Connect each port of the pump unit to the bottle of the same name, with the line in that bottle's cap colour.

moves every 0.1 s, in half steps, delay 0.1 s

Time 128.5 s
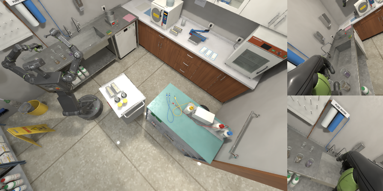C566 R242739554486597522447474581071t515488623i515604624m507543574r490540566l479539560e309748492 L171768536509597524465525410012t517472607i517434608m506456574r490460566l478461560e097764468

B556496418
B556496419
B555496421
B553496424
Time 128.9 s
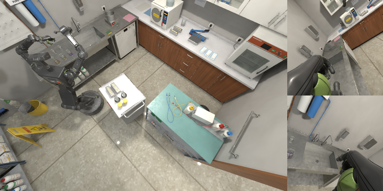C566 R273739568492597524469474591071t515488623i515604624m507543574r490540566l479539560e323748491 L201768569515597520444525421012t517472607i517434608m506456574r490460566l478461560e112764522

B551496427
B549496429
B545497434
B542498439
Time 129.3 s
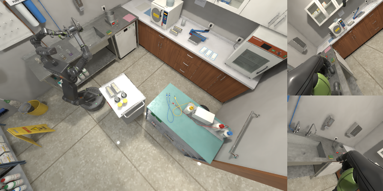C566 R304739574497597526490474596071t515488623i515604624m507543574r490540566l479539560e335748488 L234768591519597517427525436012t517472607i517434608m506456574r490460566l478461560e137764566

B538498444
B534498450
B529499458
B525499464
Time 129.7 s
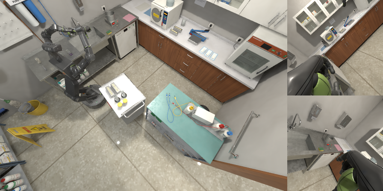C566 R327739574502597526506474596071t515488623i515604624m507543574r490540566l479539560e344748483 L260769603522597513418525449012t518472607i517434608m506456574r490460566l478461560e162764595

B520499471
B515500479
B509500487
B504500494
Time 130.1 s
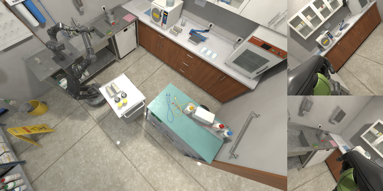C566 R339739573504597525514474596071t515488623i515604624m507543574r490540566l479539560e348748480 L274768606522597511414525456012t518472607i517434608m506456574r490460566l478461560e177764608

B504500499
B508501499
B516501496
B523501494
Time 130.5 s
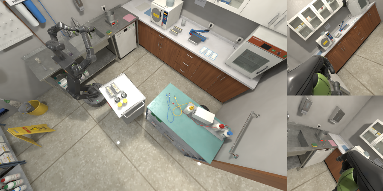C566 R340739573504596526515474595071t515488623i515604624m507543574r490540566l479539560e349748481 L276768607523597512414526457012t517472607i517434608m506456574r490460566l478461560e180764611

B530501493
B536501492
B540502490
B544502489
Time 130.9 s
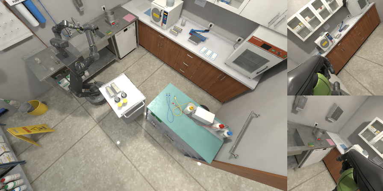C566 R351739583505597525517474595071t515488623i515604624m507543574r490540566l479539560e357748489 L288768619523597511413526459012t518472607i517434608m506456574r490460566l478461560e190765623

B549502488
B553502488
B555502487
B557502486
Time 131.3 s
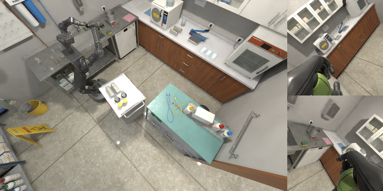C566 R366739596506597525520474594071t515488623i515604624m507543574r490540566l479539560e369748502 L305768634524597510411526462012t517472607i517434608m506456574r490460566l478461560e207765641

B557502486
B557502486
B556502487
B555502487
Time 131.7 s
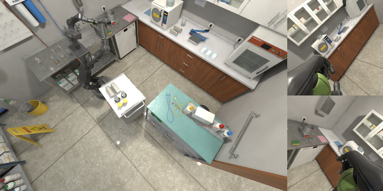C566 R386739611506597525525474593071t515488623i515604624m507543574r490540566l479539560e384748517 L326769652524597509409525466012t518472607i517434608m506456574r490460566l478461560e229765663

B553502488
B548502488
B545501489
B540501490
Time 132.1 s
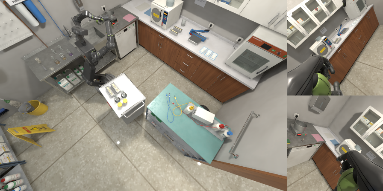C566 R404739624507597524528474592071t515488623i515604624m507543574r490540566l479539560e399748530 L346769667524597508408525469012t517472607i517434608m506456574r490460566l478461560e249765682

B535501492
B528502493
B522501495
B516501496
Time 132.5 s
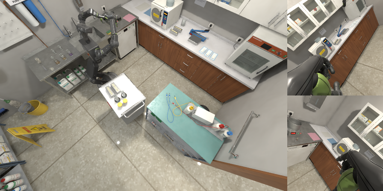C566 R416739631508597524530474592071t515488623i515604624m507543574r490540566l479539560e409748538 L359769676524597507408525472012t518472607i517434608m506456574r490460566l478461560e263764694

B509500498
hold
hold
hold
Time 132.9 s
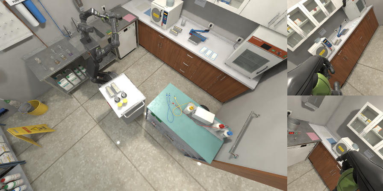C566 R418739633508597524531474592071t515488623i515604624m507543574r490540566l479539560e412748540 L361768678524597507407525472012t518472607i517434608m506456574r490460566l478461560e267764697

hold
hold
hold
hold
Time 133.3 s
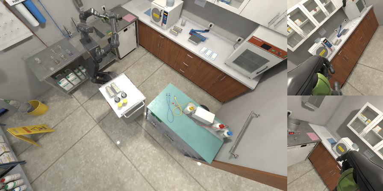C566 R418739633508597524531474592071t515488623i515604624m507543574r490540566l479539560e412748541 L361768678524597507407525472012t517472607i517434608m506456574r490460566l478461560e267765697

B502500500
B505500499
B511500497
B518500496
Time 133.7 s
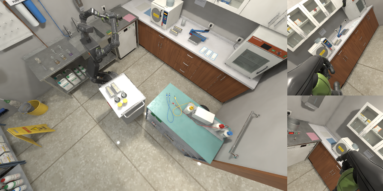C566 R419739633508597525531474591071t515488623i515604624m507543574r490540566l479539560e412748541 L362768678525597507407526472012t518472607i517434608m506456574r490460566l478461560e268765698

B525501495
B531501493
B538501491
B542500490
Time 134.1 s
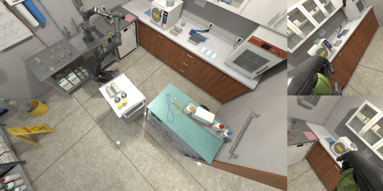C566 R429739639509597524533474591071t515488623i515604624m507543574r490540566l479539560e420748546 L373768685525597507407526474012t518472607i517434608m506456574r490460566l478461560e278765706

B546500490
B550501489
B554501488
B555500488
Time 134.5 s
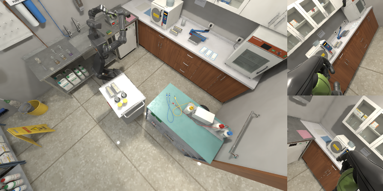C566 R447739649510597524536474590071t515488623i515604624m507543574r490540566l479539560e434748556 L392768697525597506406526477012t518472607i517434608m506456574r490460566l478461560e297765720

B556500488
B558501487
B558501487
B557501487
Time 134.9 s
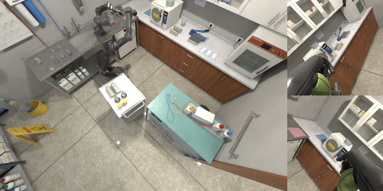C566 R469739661510597524539474588071t515488623i515604624m507543574r490540566l479539560e451748568 L416768711525597505405525481012t517472607i517434608m506456574r490460566l478461560e321765737

B554500488
B552500488
B548501489
B544501490
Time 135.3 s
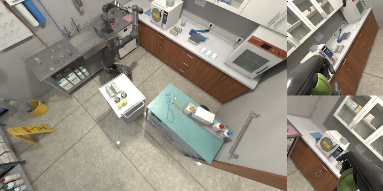C566 R490739671511597523543474587071t515488623i515604624m507543574r490540566l479539560e469748579 L439769723525597504405525484012t517472607i517434608m506456574r490460566l478461560e346765753

B539500491
B534500492
B528501494
B521501495
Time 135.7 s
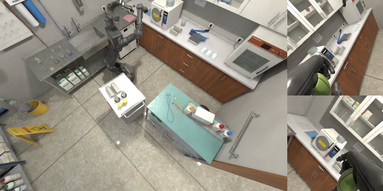C566 R505739677512597523545474586071t515488623i515604624m507543574r490540566l479539560e483748586 L456768730525597503404525487012t517472607i517434608m506456574r490460566l478461560e364764763

B515500497
B509500498
hold
B503500497
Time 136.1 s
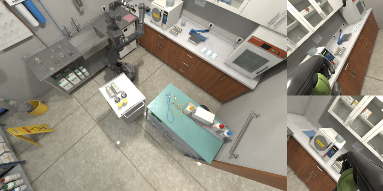C566 R510739679512597523546474585071t515488623i515604624m507543574r490540566l479539560e488748589 L461768733525597503404525488012t518472607i517434608m506456574r490460566l478461560e371764768

B507500493
B512501488
B516501484
B520501480
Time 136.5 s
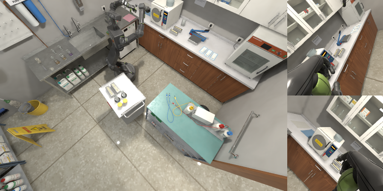C566 R513739677513597523548474584071t515488623i515604624m507543574r490540566l479539560e489748589 L465768732526597503404526490012t517472607i517434608m506456574r490460566l478461560e376765770

B523501477
B527501473
B531501469
B534501465
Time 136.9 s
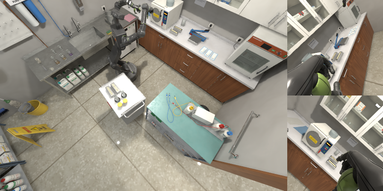C566 R525739674514597521554474580071t515488623i515604624m507543574r490540566l479539560e494748587 L482768733526597500403526498012t517472607i517434608m506456574r490460566l478461560e394765776

B537501462
B541501459
B544501456
B546500454
